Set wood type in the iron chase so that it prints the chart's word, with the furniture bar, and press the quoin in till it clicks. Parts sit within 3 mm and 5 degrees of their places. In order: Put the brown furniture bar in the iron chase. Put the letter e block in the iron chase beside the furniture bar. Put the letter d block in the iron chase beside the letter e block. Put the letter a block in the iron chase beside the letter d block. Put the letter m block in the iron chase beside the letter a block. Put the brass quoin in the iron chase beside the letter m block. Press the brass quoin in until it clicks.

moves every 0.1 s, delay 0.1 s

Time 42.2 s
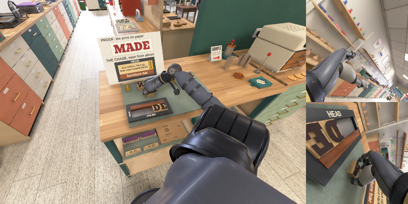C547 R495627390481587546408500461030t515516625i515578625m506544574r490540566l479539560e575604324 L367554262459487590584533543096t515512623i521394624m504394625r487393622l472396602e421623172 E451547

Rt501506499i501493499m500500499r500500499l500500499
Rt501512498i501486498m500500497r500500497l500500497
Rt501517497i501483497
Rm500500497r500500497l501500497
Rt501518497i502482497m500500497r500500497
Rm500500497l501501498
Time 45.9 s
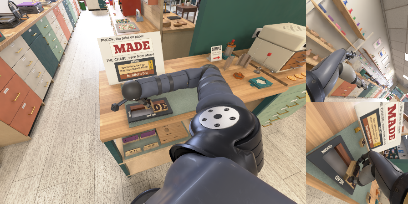C547 R493617357549587508469508595029t515517624i515577625m506545563r490542556l478542551e553567355 L367554262459487590584533543096t515512623i521394624m504394625r487393622l472396602e421623172 E451547

Re494492503
R500501498
Rt500518497r499501499
hold
hold
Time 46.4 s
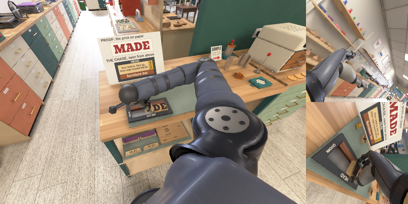C547 R493618355550586506473509596029t515517624i515577625m506545563r490543556l478542551e551565356 L367554262459487590584533543096t515512623i521394624m504394625r487393622l472396602e421623172 E451547

R500505500
R500510500
R500510500
R500507501
R500504503
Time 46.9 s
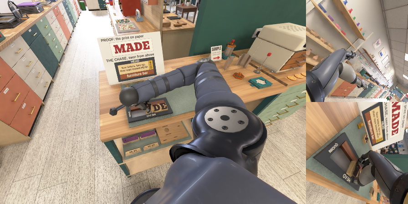C547 R493622355550586506473509596029t514517624i515577625m506545563r489543556l478542551e551566355 L367554262459487590584533543096t515512623i521394624m504394625r487393622l472396602e421623172 E451547

R500502503501500500500
R501502501505500501500
R501503498508499502500
R503503498507499502500
R504502499504500502500
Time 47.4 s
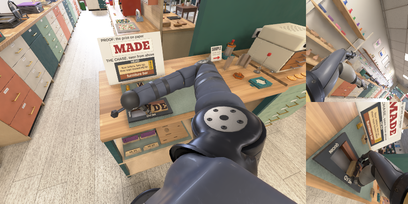C547 R494624355548586513473501596029t514517624i515577625m506545563r489543556l478542551e551568355 L367554262459487590584533543096t515512623i521394624m504394625r487393622l472396602e421623172 E451547

R503502499503500501500
R500503498503500500500e497499502
hold
R500502499500500500500
hold
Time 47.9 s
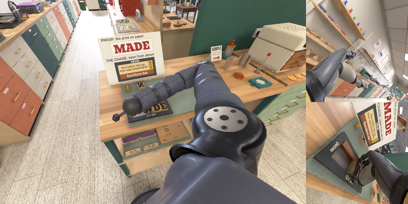C547 R494624355547586518473495596029t514517624i515577625m506545563r489543556l478542551e550567355 L367554262459487590584533543096t515512623i521394624m504394625r487393622l472396602e421623172 E451547

hold
Rt501509499i501491499
Rt500499500i500499500
Rt500498500i500501500
R500501500t500497500i500502500
Rt500496500i500503500
R500501500i500504500
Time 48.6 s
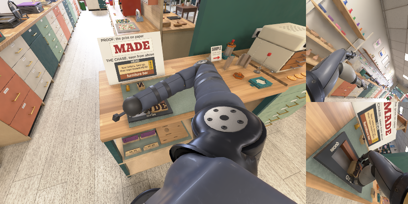C547 R494624355547586518473495596033t513514624i514579625m506545563r489543556l478542551e550567355 L367554262459487590584533543096t515512623i521394624m504394625r487393622l472396602e421623172 E451547

Rt501497500
Rt501497500i501504500
hold
hold
R500499500
R500496500e499495501
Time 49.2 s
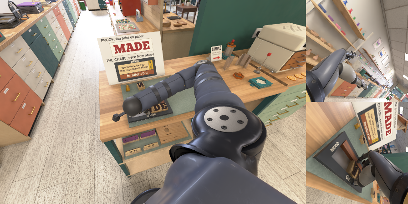C547 R494624355547586517473496596039t513510624i515584625m506545563r489543556l478542551e550567355 L367554262459487590584533543096t515512623i521394624m504394625r487393622l472396602e421623172 E451547

R502489501i500499500m500500501r500499501l500500501e501487502
R505482502t501501500i500498500m500499505r500498504l500498504e503482501
R511481503498495501500t501498500i500501500m500498507l500499503e521480497
R518488505495485502500m500499507r500499506l501498505
R525495507492476504500m500500506l501500503
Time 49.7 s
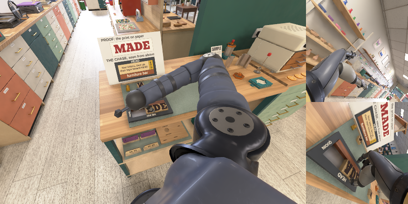C547 R499617356544588519463498593040t515509624i515584625m506543570r490541560l478540555e561559354 L367554262459487590584533543096t515512623i521394624m504394625r487393622l472396602e421623172 E451547

R531498508491470505500r500500504l500501503
R535498509490468506500r501499503l500500502
R536499509490467506500m500500501r500500502
R533499509491469506500r500500502
R530499510492473505500l501500501e534474449
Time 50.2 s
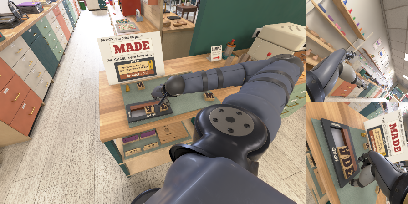C547 R515617361524595522418507557041t515508624i515585625m506543574r490540565l478540558e600547323 L367554262459486590584533543096t515512623i521394624m504394625r487393622l472396602e421623172 E451547

R527499510492476505500e518466465
R524499509493479505500l501499501e506465479
R521499509495482504500
R519499509496483503500
R519499508495483503500
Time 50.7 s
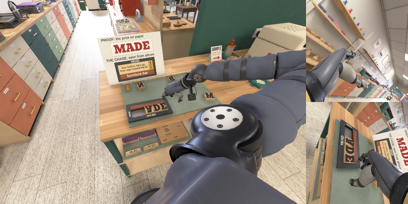C547 R528616365509598517402505521041t515508624i515585625m506543574r490540566l479539559e605535312 L367554262459487590584533543096t515512623i521394624m504394625r487393622l472396602e421623172 E451547

R523500508493480503500
R527501509492475503500
R529500510492471501500
R531500511492468497500
R533500512491467493500
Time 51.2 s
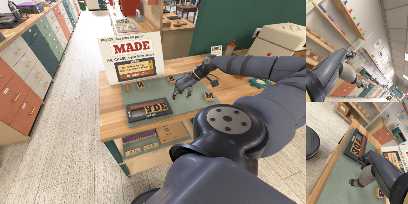C547 R542616370501600506404503473041t515508624i515585625m506543574r490540566l479539559e605544315 L367554262459487590584533543096t515512623i521394624m504394625r487393622l472396602e421623172 E451547

R533500512491467491500
R533500512492467490500
R533501511493466490500
R534501511492466490500
R534501511492467490500
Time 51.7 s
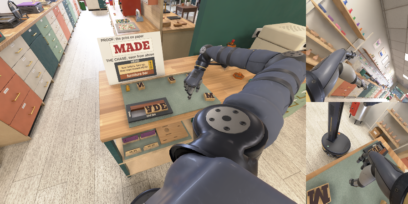C547 R561616376516599497439507421041t515508624i515585625m506543574r490540566l479539559e595548331 L367554262459487590584533543096t515512623i521394624m504394625r487393622l472396602e421623172 E451547

R532501511493467490500
R530501510493467490500
R527501509493470490500
R524502508495476492500
R521504507497484494500
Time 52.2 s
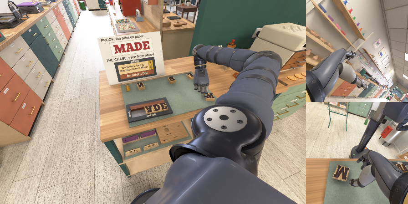C547 R578617381531595498490501401041t515508624i515585625m506543574r490540566l479539559e587551338 L367554262459487590584533543096t515512623i521394624m504394625r487393622l472396602e421623172 E451547

R518507505
R513507504500498498500
R508504503
hold
hold
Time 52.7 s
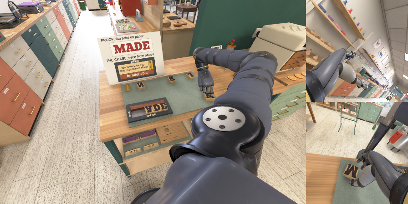C547 R584619383534594499496500400041t515508624i515585625m506543574r490540566l479539559e586552339 L367554262459487590584533543096t515512623i521394624m504394625r487393622l472396602e421623172 E451547

R500500499
hold
hold
R500503500499500493500
R501507500499500486500
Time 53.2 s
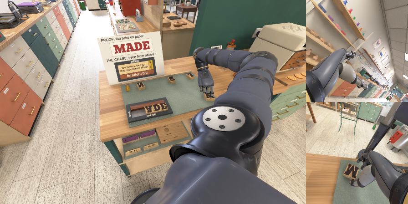C547 R584620383538592498496500400041t515508624i515585625m506543574r490540566l479539559e585552340 L367554262459487590584533543096t515512623i521394624m504394625r487393622l472396602e421623172 E451547

R500509500500500484500
R500508500500500484500
R502508499499500489500
R503510499t500502500i500498500
R502509500t500503500i500496500
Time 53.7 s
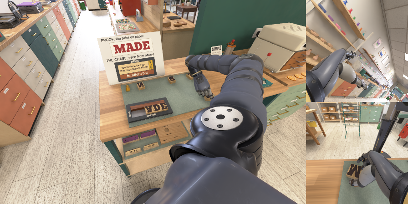C547 R586624383557582497496500400041t515508624i515585625m506543574r490540566l479539559e580556343 L367554262459487590584533543096t515512623i521394624m504394625r487393622l472396602e421623172 E451547

R501507500t500501500i500499500
R500505500t500504500i500496500
Rt500501500i500500501
Ri500501500
Rt500501500i500498500
Rt500510500i500489499
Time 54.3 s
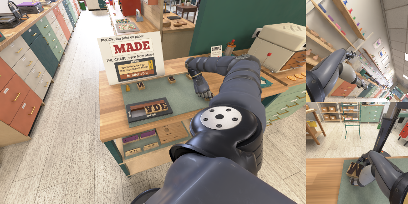C547 R586627383557582497496500400036t515511624i515582625m506543574r490540566l479539559e580557344 L367554262459487590584533543096t515512623i521394624m504394625r487393622l472396602e421623172 E451547

Rt500503500i500497500
Rt501509499i501493499m500500498r500500498l500500499
Rt501515498i501487498m500500497r500500497l500500497
Rt501517497i501484497m500500497r500500497l501500497
Rt501518497i502482497m500500497r500500497
Rm500500497r500500497l501501497
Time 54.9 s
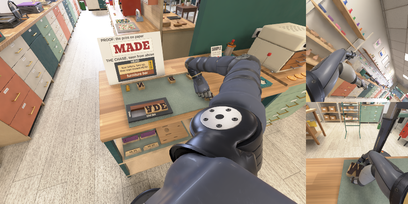C547 R586627383557582497496500400029t515517624i515577625m506543571r490540563l479539557e580557344 L367554262459487590584533543096t515512623i521394624m504394625r487393622l472396602e421623172 E451547

Rm500500497r500500497
Rm500500497r500500497l500500498
Rm500500497r500501497l500500498
hold
R500497500m500500497r500501498l500501498
R500493500
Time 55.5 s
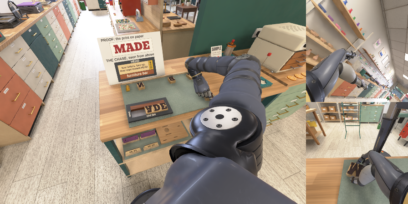C547 R586627383557582497496500400029t515516624i516577625m506544565r490541558l479540553e580557344 L367554262459487590584533543096t515512623i521394624m504394625r487393622l472396602e421623172 E451547

R498492500500503500500m500501498r500501498l500501499
R497494501500507500500
R496495503500509500500e493500506
R491493504501515500500r499501499l500501499e490498508
R484489504503523501500e485489510 Le500502500
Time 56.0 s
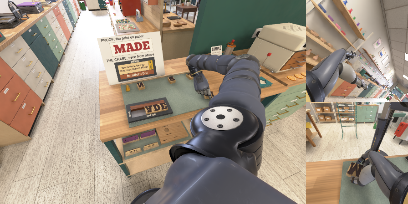C547 R584624384556582491485500401029t515516624i516577625m506544563r490542556l478541551e577557346 L367554262459487590584533543096t515512623i521394624m504394625r487393622l472396602e421623171 E451547

R479487503504529501500e487489509
R473487500505536500500e493492504
R469492495505536500500e505497497
R465495490504535500500
R461495488504535500500
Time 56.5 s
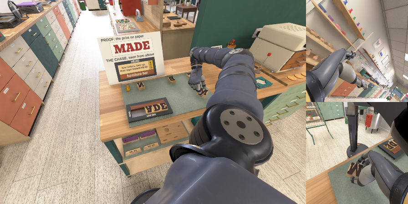C547 R570618382543584468433507426029t515516624i516577625m506544563r490542556l478542550e577553346 L367554262459487590584533543096t515512623i521394624m504394625r487393622l472396602e421623172 E451547

R459495487504536499500
R458495487504536499500
R458495486503536499500
R459496486503536498500e529509472
R458497485502536498500
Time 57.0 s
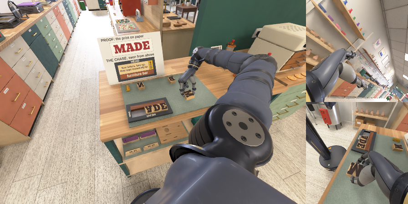C547 R546616375518586452402512485029t515516624i516577625m506544563r490542556l478542550e591555334 L367554262459487590584533543096t515512623i521394624m504394625r487393622l472396602e421623172 E451547

R457498483502536497500
R456499482501536496500
R455499481501536497500
R456499481501536497500e513499482
R458499482500534497500t502518497m500501500r500501500
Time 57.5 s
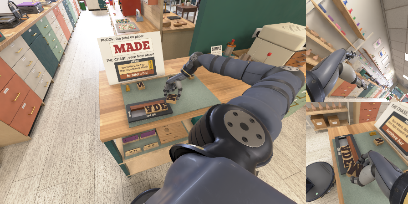C547 R521615366490586450415519549029t515516624i516577625m506544563r490542556l478542550e601556322 L367554262459487590584533543096t515512623i521394624m504394625r487393622l472396602e421623172 E451547

R462499483500530498500
R465499484500528499500
R468499486501527501500
R472500487501526503500
R474501487501525504500e494503509 Le501500500
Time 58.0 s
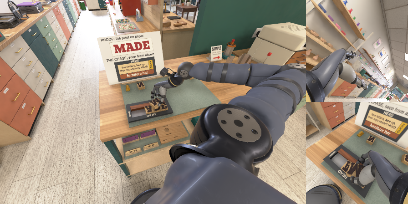C547 R501615358467586462453520586030t515516624i516577625m506545563r490543556l478542550e600553324 L367554262459487590584533543096t515512623i521394624m504394625r487393622l472396602e421623172 E451547

R473502488504519508500e492506509
R471504488508513512500e490506511
R474506489506507510500
R479506492
R487505497
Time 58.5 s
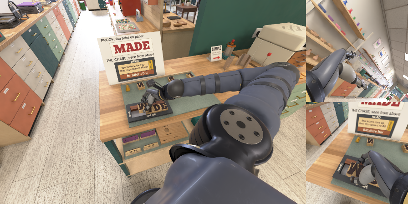C547 R485617352447582479475508596030t515516624i516577625m506545563r490543556l478542550e594555331 L367554262459487590584533543096t515512623i521394624m504394625r487393622l472396602e421623172 E451547

R494502499
hold
hold
hold
hold
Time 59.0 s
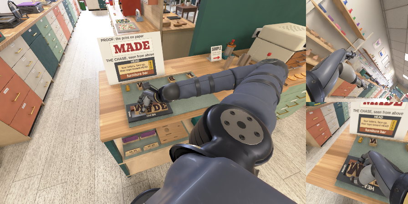C547 R483618352447582479475508596030t515516624i516577625m506545563r490543556l478542550e592555333 L367554262459487590584533543096t515512623i521394624m504394625r487393622l472396602e421623172 E451547

R500506501498500502500
R501510502496501503500
R502510502
R501508501
R500505502
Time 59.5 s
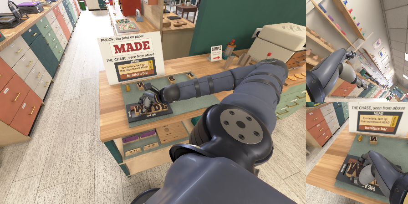C547 R483622352444580476475511596030t515516624i516577625m506545563r490543556l478542550e592555333 L367554262459487590584533543096t515512623i521394624m504394625r487393622l472396602e421623172 E451547

R500502503
R501502501504500501500
R501503499508500502500
R503502498507500502500
R504502499504500502500
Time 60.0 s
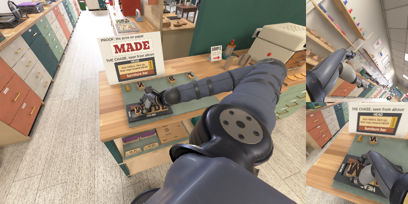C547 R483623353443580482475504597030t515516624i516576625m506545563r490543556l478542550e592555333 L367554262459487590584533543096t515512623i521394624m504394625r487393622l472396602e421623172 E451547

R503503499503500501500
R500503498503500501500e497497504
hold
hold
hold
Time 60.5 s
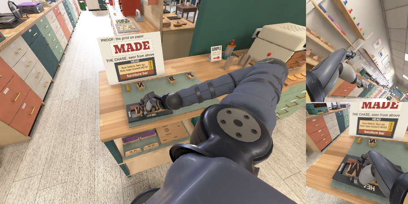C547 R484624353441580487475498597030t515516624i516577625m506545563r490543556l478542550e592555333 L367554262459487590584533543096t515512623i521394624m504394625r487393622l472396602e421623172 E451547

Rt501509499i500491499
Rt500501500i500500501
Rt500499500i500502500
Rt500497500i500503500
Rt500496500i500504500
hold
Ri500504500
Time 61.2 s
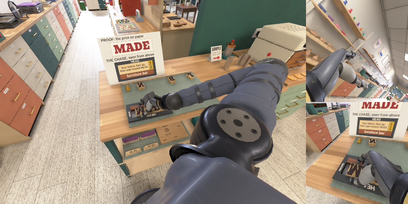C547 R484624353441580487475498597036t515512624i517579626m506545563r490543556l478542550e592555334 L367554262459487590584533543096t515512623i521394624m504394625r487393622l472396602e421623172 E451547

hold
Ri499504500
hold
R500500501
R500497501
R499490503
R498481505i500499500m500499504r500499502l500499501
R492481518501500499500t500505500i499496500m500498511r500497510l501497509
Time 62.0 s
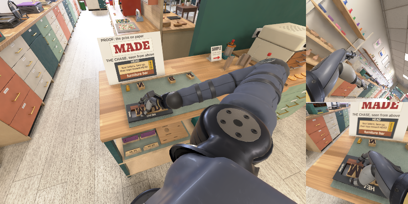C547 R484621353441580486475499597038t515511624i516584626m506545563r490543556l478542550e594554332 L367554262459487590584533543096t515512623i521394624m504394625r487393622l472396602e421623172 E451547

R484488537501501497500
R477495551501501495500i500496500r500499507
R475498558501501495500t500501500i500498500
R475499559502502496500t500506499i500493499m500500499r500500499l500500499
R475498559502502496500t500502500i500497500m500500501r501500500l500501500
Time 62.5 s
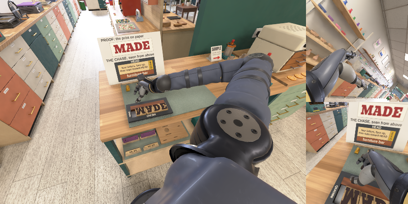C547 R474617377447584488476499597030t515516624i515578626m506543574r490540566l479539559e579554344 L367554262459487590584533543096t515512623i521394624m504394625r487393622l472396602e422623172 E451547

R477499554502502496500t501508499i501491499m500500499r500500499l500500499e462496523
R480501548502502496500t500498500i500501500m500500501r500500501l500500501e464495520
R484504538502501497500e471497514
R490507526501501498500e478500509
R495507514e487500505
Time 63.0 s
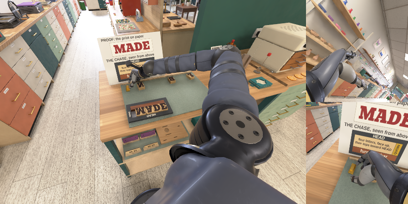C547 R463618403452587491478498598026t515518624i515575625m506543574r490540566l478539560e562552353 L367554262459487590584533543096t515512623i521394624m504394625r487393622l472396602e422623172 E451547

R499504506i500501500
R500502502
hold
hold
hold
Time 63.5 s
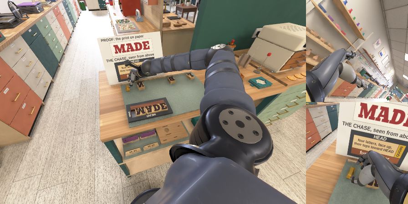C547 R462620405452587492479498598028t515517624i515576625m506543574r490540566l478539560e560552354 L367554262459487590584533543096t515512623i521394624m504394625r487393622l472396602e422623172 E451547

hold
R496504499
R491510498500501500500
R491512498
R494512499t500503500i500497500
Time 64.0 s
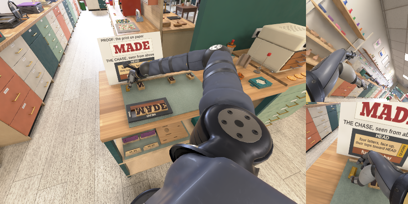C547 R460623405452587492480498598028t515517624i515576625m506543574r490540566l478539560e557554355 L367554262459487590584533543096t515512623i521394624m504394625r487393622l472396602e422623172 E451547

R497509500t500505500i500496500r500500499
R500506500t500503500i500498500r499500500
R500503500t500505500i500495500m500500499r500500499l501500499
Rt500499500i499500500m500501500r500500501l501500500
Rt500499500i500501500
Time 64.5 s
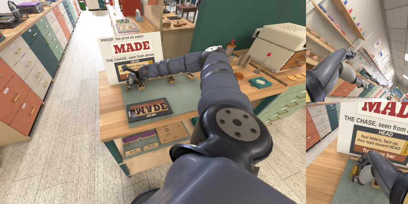C547 R459626405452587492480498598022t515521624i515572625m506544574r490540566l479539559e556555355 L367554262459487590584533543096t515512623i521394624m504394625r487393622l472396602e421623172 E451547

Rt500503500i500496500m500500501
Rt500510500i500489500
Rt500504500i500495500m500500499r500500499
Rt500508498i501493498m500500497r500500497l500500498
Rt501515496i502487495m500500497l500500497
Ri502486496m500500497r500500497l501500497
Rt501517496i502484496m500500497r500500497l501501497
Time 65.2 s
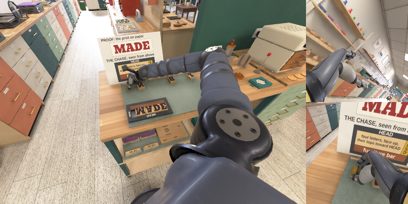C547 R459626405452587492480498598015t515525624i515567625m506544571r490540563l479539557e556555355 L367554262459487590584533543096t515512623i521394624m504394625r487393622l472396602e422623172 E451547

Rm500500497r500500497
Rm500500497r500500497l500500498
Rm500500497r500500497l500500498
hold
Rm500500497r500501497l500501498
R500496500
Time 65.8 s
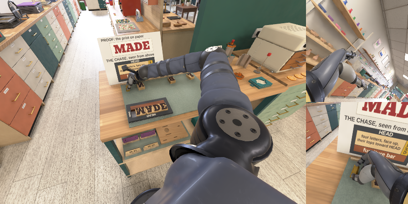C547 R459626405452587492480498598015t515526624i515567625m507544566r490540559l479540553e556555355 L367554262459487590584533543096t515512623i521394624m504394625r487393622l472396602e421623172 E451547

R500490500
R500482499i503484495m500501498r500501499l500501499
R501478496
R505478482
R510482465499499500500r499501499
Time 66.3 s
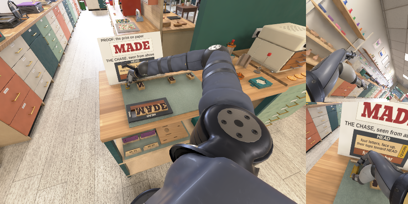C547 R459619403452588492480498598015t515526624i516567625m507545563r490541557l478542551e560552354 L367554262459487590584533543096t515512623i521394624m504394625r487393622l472396602e422623172 E451547

R513490454498498500500
R515497449497498499500
R515500448497498499500
R514500448497498499500
R514500447497498499500
